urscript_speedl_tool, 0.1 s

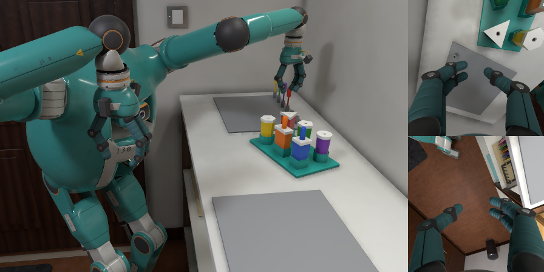R -164 366 662, 0 100 0, 95 0 -30, 48, tips 0 -33 145, 12 32 147, -12 33 146. L 297 418 1245, 1 100 0, -86 0 -51, 29, tips 0 23 145, 12 -23 146, -12 -23 146. Base. Camera 1434, 0 44 90, 100 -1 0

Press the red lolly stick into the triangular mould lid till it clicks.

speedl(in_tool([0.000, 0.000, 0.000, 0.00, 0.00, 0.00]), a=5) # right
rq_move(157) # right
set_thumb([0.000, 0.000, 0.000]) # right
set_index([0.000, 0.000, 0.000]) # right
set_middle([0.000, 0.000, 0.000]) # right
speedl(in_tool([-0.162, -0.163, 0.013, -0.03, 0.00, 0.00]), a=5) # left
rq_move(197) # left
set_thumb([0.000, 0.000, 0.000]) # left
set_index([0.000, 0.000, 0.000]) # left
set_middle([0.000, 0.000, 0.000]) # left
set_base([0.000, 0.000, 0.00])
